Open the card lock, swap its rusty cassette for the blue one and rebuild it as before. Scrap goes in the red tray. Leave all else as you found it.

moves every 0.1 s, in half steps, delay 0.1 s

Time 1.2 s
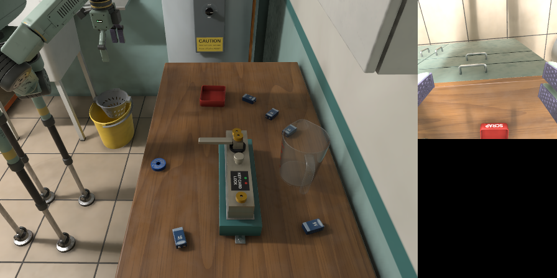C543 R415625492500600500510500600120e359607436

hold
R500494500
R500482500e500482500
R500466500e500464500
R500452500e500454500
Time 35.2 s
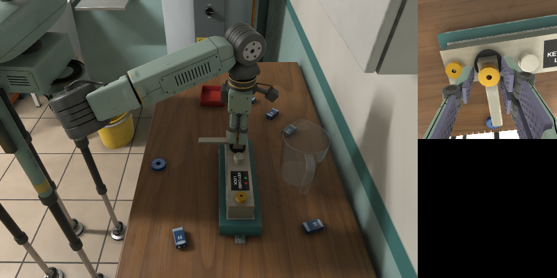C543 R514636403500600500473500404033e431598376

R500500500500612500500e499502498
R500500500500614500500e503506497
R500500500500616500500e500500500
R500500500500612500500e502504499
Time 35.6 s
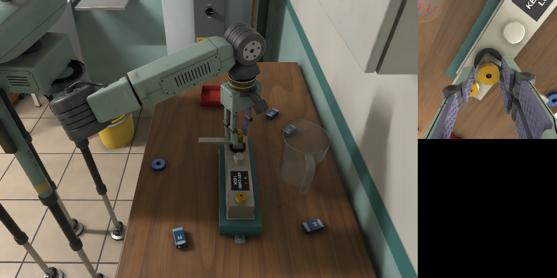C543 R514636403500600500411500455033e431598376

R500500500500608500500e502502499
R500500500500592500500
R500500500500570500488
hold
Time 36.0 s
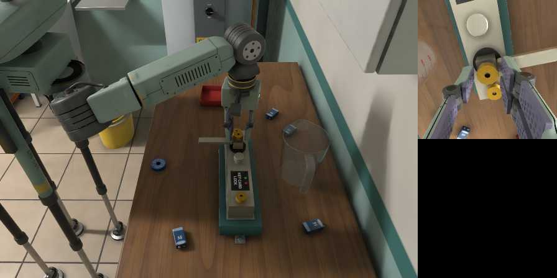C543 R514636403500600500405500530033e431598376

R500500500500494500500
R500500500500444500500
R498500501500406500500
R500500500500390500496
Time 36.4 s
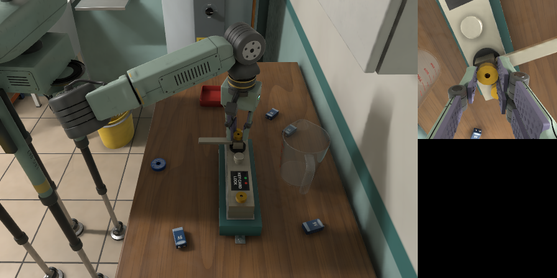C543 R514636403500600500404500528024e431598376

R500500500500388500500
R500500500500388500500
R503500501500384500500e517532493
R503500501500384500500
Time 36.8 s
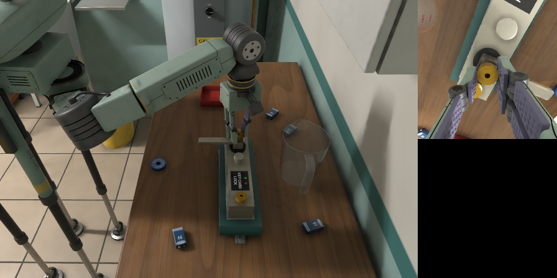C543 R514636403500600500414500450023e433604375

R503500501500388500500
R503500501500388500500e501500502
R503500501500386500500
R503500503501388497500e500498500
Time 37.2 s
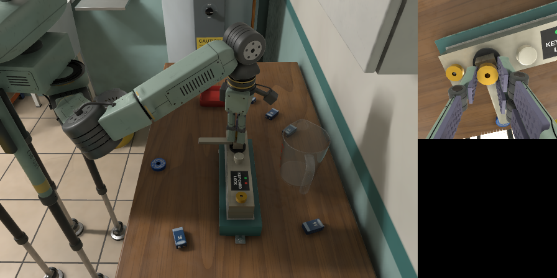C543 R514636402499600500480500402023e435608374

R503500503502384499500e498496501
R504500505502386499500
R504500505500384500500e501496502
R504500505502388499500
